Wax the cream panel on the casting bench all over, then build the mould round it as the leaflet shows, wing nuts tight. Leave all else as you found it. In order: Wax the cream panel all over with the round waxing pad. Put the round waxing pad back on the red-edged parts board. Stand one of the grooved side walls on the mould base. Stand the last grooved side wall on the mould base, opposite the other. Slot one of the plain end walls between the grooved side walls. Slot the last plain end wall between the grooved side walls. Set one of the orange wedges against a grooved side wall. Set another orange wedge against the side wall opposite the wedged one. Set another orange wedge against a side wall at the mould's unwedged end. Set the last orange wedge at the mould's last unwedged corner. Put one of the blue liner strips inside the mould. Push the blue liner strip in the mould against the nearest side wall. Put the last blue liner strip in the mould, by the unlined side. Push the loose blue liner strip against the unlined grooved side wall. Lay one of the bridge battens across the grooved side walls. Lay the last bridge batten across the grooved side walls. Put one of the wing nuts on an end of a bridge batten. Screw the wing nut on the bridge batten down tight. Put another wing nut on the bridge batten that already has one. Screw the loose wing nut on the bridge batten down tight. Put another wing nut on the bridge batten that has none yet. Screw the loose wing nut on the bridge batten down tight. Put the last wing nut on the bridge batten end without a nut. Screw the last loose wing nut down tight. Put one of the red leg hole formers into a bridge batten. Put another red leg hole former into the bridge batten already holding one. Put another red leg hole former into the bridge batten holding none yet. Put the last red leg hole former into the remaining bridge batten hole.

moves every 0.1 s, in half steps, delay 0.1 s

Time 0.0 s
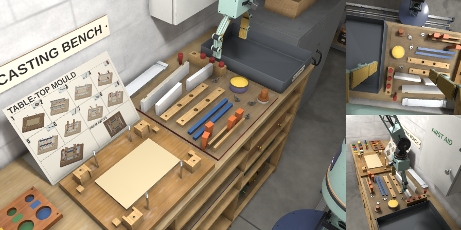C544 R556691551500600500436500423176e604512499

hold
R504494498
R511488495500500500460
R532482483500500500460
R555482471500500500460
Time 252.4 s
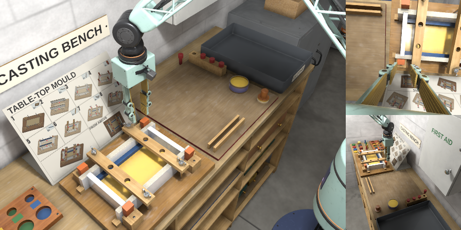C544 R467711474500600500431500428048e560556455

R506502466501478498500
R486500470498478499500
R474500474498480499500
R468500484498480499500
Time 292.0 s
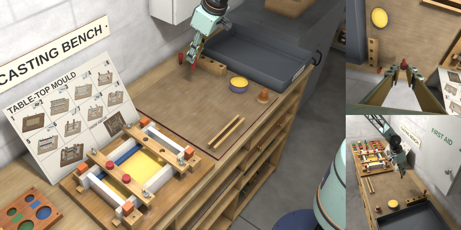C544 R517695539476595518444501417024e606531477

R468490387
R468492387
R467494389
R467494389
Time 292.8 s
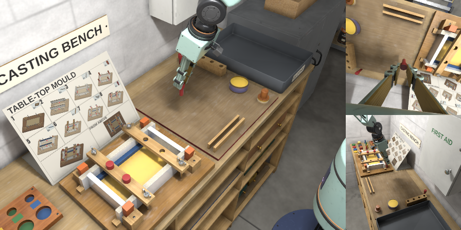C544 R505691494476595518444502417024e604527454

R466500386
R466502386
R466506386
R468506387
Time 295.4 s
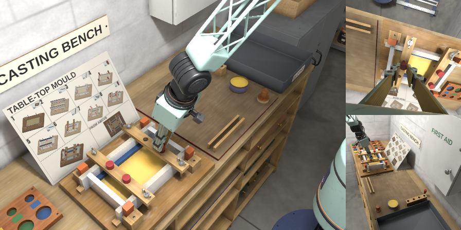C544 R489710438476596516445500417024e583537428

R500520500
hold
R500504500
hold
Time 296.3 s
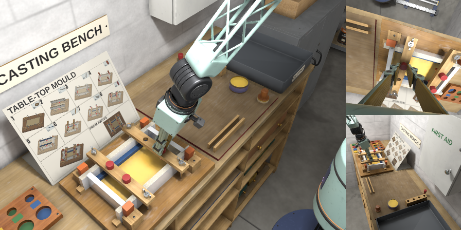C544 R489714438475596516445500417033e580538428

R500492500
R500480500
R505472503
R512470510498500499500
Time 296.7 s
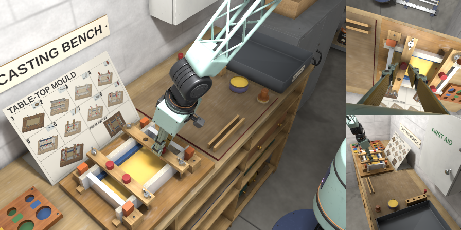C544 R489713438475596516445500417036e581538428

R529476526
R552480545499498497500
R573484561498498499503
R581490573498496499500
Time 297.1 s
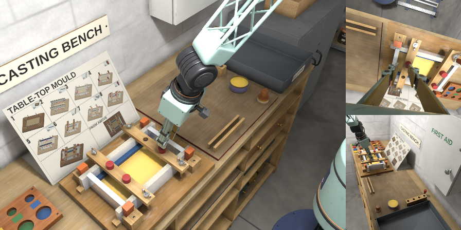C544 R495707443476596516445500416036e588533431

R582492579498496499500
R580494582499496497500
R577496587499496497500
R574498592499496497500
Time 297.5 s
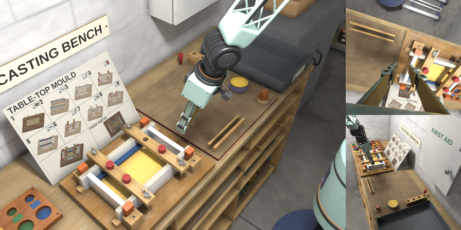C544 R511705458475596513448498415039e600528440

R570500595500496496500
R566500597502496497500
R559500600502496497500
R553500606502496497500
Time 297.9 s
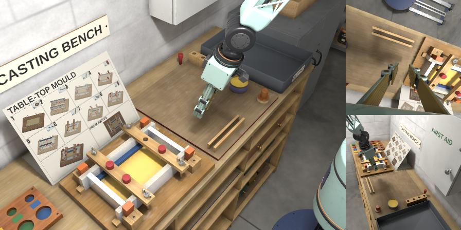C544 R526705477474596511451497413039e609525450

R547502608504496498500
R540504611504496500500
R534506614504496500500
R526506619506496502500
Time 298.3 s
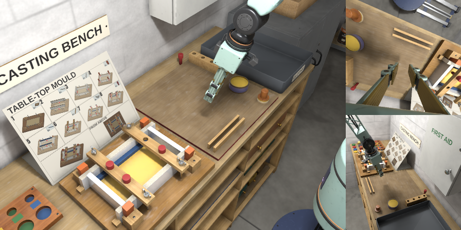C544 R535705499473596510455496411039e614524461

R517508618507496504500
R510510614508496505500
R504512609507496507500
R496510599509496508500
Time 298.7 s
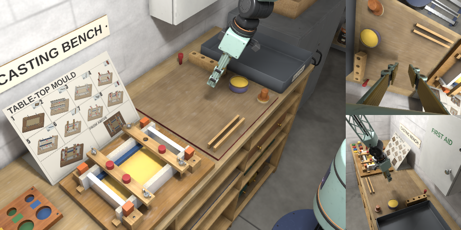C544 R539706522470595510459496409039e615527473

R490510593509496508500
R483508586508498510500
R480508582509498513500
R477504580509498513500
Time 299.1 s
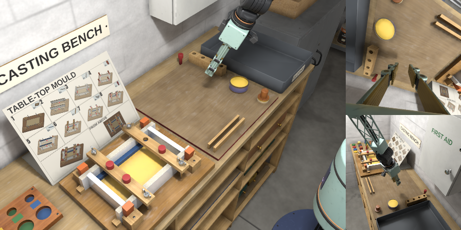C544 R538708541464592512462497408039e614531485

R471504579510498514500
R464504582509498515500
R463506583510496518500
R458504592510496521500
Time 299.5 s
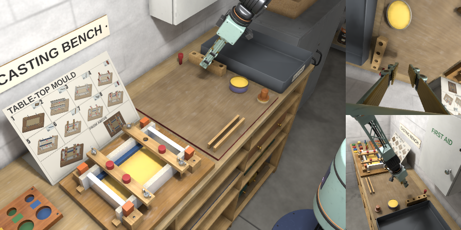C544 R533710557456588515464498407039e613536496

R451508599513498525500
R440510604512498529500
R439512603513498532500
R437516602513498532500
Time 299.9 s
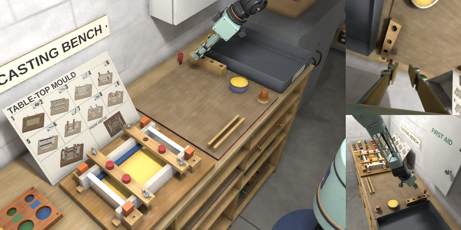C544 R524712576443580519467498406039e610545510

R438518593514498530500
R445520574513500525500
R457524556509502520500
R473528530506502513500
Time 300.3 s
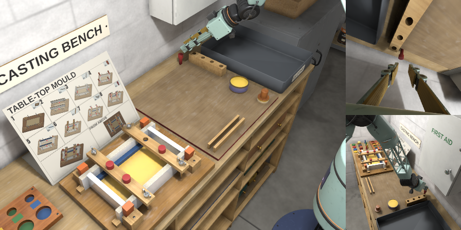C544 R513716595429567523469499405039e606558525

R485532512
R493524500
R497516498
R498508499
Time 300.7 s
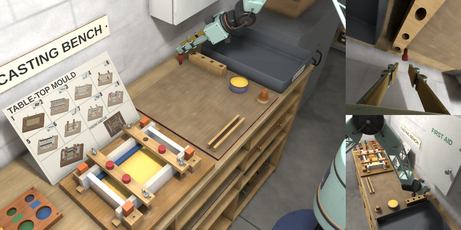C544 R509722599426563524468500405039e602565532

hold
hold
R498506499
R499514497
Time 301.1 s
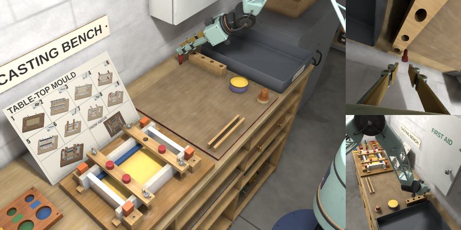C544 R509723599426562525468500405039e602565532

R499526497
R499530497
R500528500
R500518500
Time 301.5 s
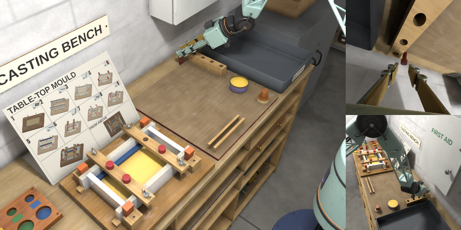C544 R509727598426562525468500405039e600568534

hold
hold
hold
R500500500500500500479
hold
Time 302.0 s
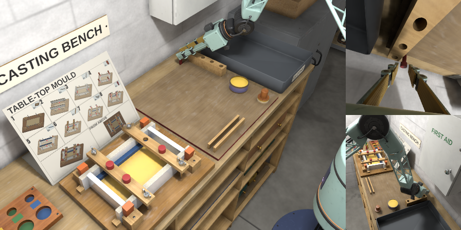C544 R509729598426562525468500405039e599570535

hold
hold
hold
hold
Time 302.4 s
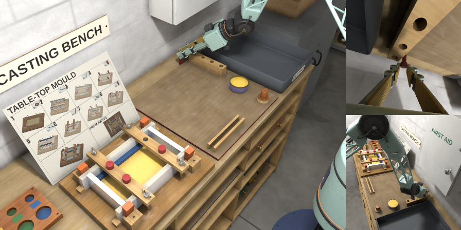C544 R509729598426562525468500405025e599570535

hold
hold
R500494500
R500482500
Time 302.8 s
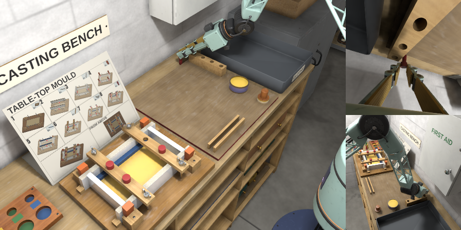C544 R509729598426562525468500405024e599570535

R500460493
R502438482499500494500
R503426459496500488500
R503426433492502478500
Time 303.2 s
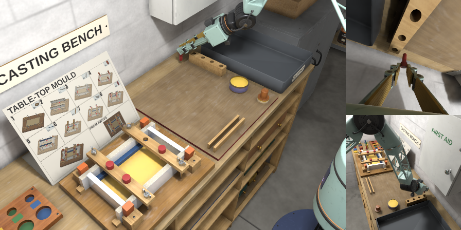C544 R509720596427563525468500405024e602564531

R503436414490504475500
R502446404491504473500
R501458406492504476500
R499472416491504480500
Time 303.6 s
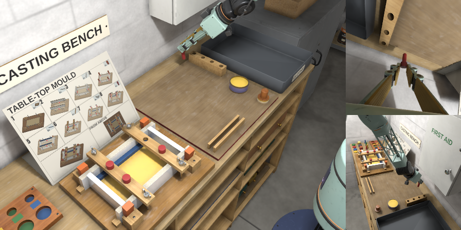C544 R510708579438575523465500406024e604548511

R500480426492502483500
R498484432493502486500
R498486437494502487500
R496488440493502488500
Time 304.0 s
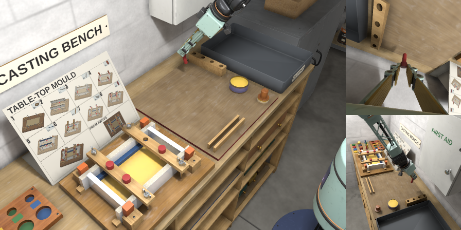C544 R509703564447582521463500407024e605540496

R496490443495502490500
R496490443495502490500
R497490438495502492500
R495490437495504492500
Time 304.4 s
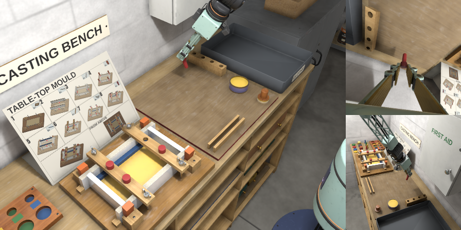C544 R508700552454586520461500408024e604536488

R494488435497504493500
R490488430495504492500
R489490421494504494500
R486488415494504494500
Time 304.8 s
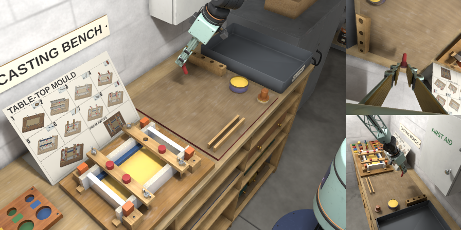C544 R507698538458589520458500409024e604533478

R483488411498504496500
R480490409498504496500
R479488410498504499500
R480488416499504502500
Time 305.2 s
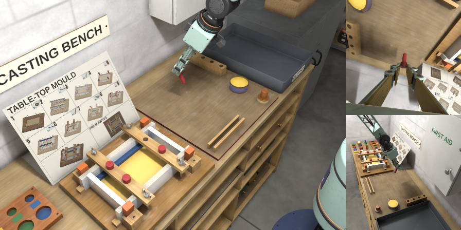C544 R503695520461590520455501411024e604530468

R481494422
R482496429498502503500
R481496440500502504500
R485498450500502504500
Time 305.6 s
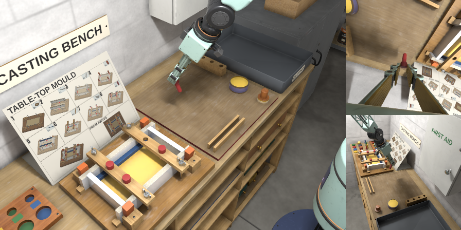C544 R500693505460589522453501412024e604528459

R485500450501502506500
R486500451501502506500
R485500453501502506500
R487500458502502504500
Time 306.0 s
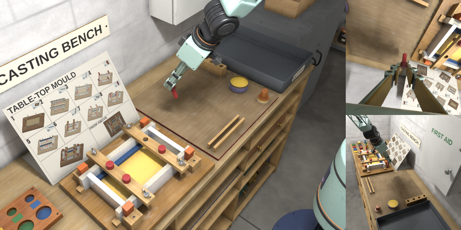C544 R497693496457587524452500412024e603527453

R488502464502502504500
R488500464501502506500
R488500464501502506500
R488500464501502506500
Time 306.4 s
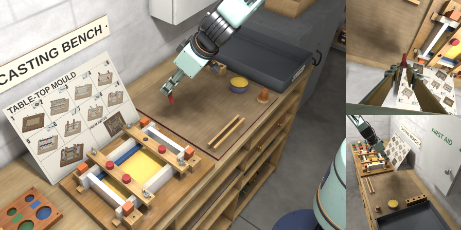C544 R494693488455586526450500413024e602527449

R485500460503502507500
R481498455503502509500
R479498451505502510500
R479500451503502509500
